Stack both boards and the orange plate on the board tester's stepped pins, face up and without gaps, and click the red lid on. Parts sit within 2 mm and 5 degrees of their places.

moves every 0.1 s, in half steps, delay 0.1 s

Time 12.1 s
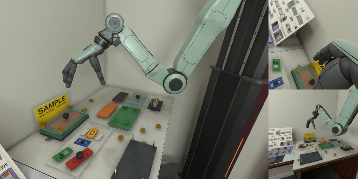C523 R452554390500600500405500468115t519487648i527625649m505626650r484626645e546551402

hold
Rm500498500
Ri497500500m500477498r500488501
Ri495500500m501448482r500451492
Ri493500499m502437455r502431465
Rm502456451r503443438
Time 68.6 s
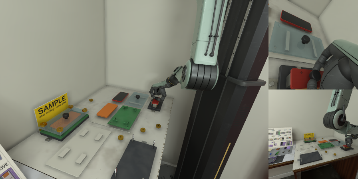C523 R544611470497600504434495575008t523536628i524573629m508554576r487552567e556532366

R498524501
R498524501
R498524501
hold
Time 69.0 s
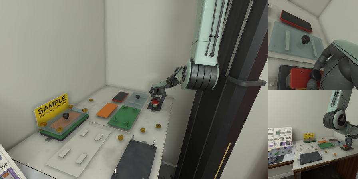C523 R544611470497600504434495575008t523536627i524574628m508554576r487552567e556532367

R498524501
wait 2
R498512501
R498502501
R498498501
R498496501t501508497i502490497
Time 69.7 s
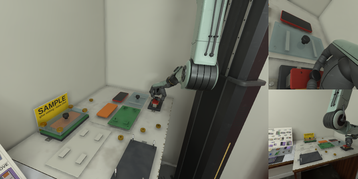C523 R544610470497600504434495575009t523536628i524573630m508554576r487552567e556532366

R500496500
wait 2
Rt500506498i501492496
Rt500502499i500497499
Rt500499500i500501500
hold
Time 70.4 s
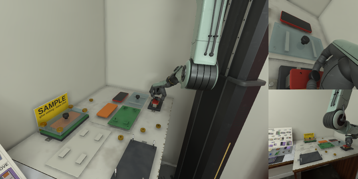C523 R544610470497600504434495575010t523535629i524574631m508554576r487552567e556532366

Rt500499499
Rt500499499i500501499
Rt500497499i500503499
Rt500493501i499508499m500499504r500499504
Rt500495500i499506500m500499508r500499506
Rt500499500m500498509r500499506
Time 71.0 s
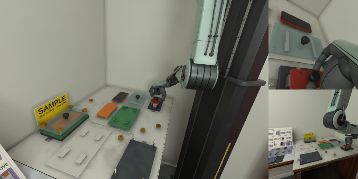C523 R544610470497600504434495575019t523528629i524581630m508553579r487551569e556532366

R500498500t500500499i499502500m500500507r500499506
R500484500t500496500i499505500m500500505r500499506
R500464500t499495500i499506500m500501503r500498505
R506442498r500499503
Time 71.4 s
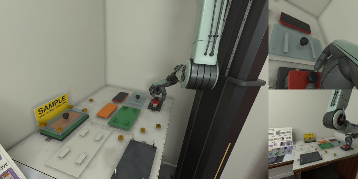C523 R544607470497600504434495575024t522526629i522586630m508552588r487549578e556532366

R513430495m500500501
R521438495
R526454495
R524470496
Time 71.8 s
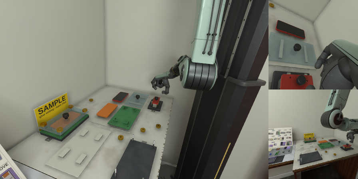C523 R548594469497600504434495575028t522523629i522589630m508552589r487548580e554531363

R516480497
R508490497
hold
hold
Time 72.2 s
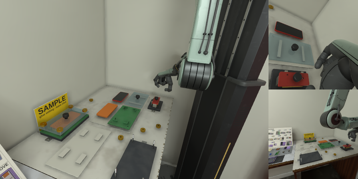C523 R551590468497600504434495575028t522523629i522589630m508552589r487548580e551531364

hold
hold
hold
hold
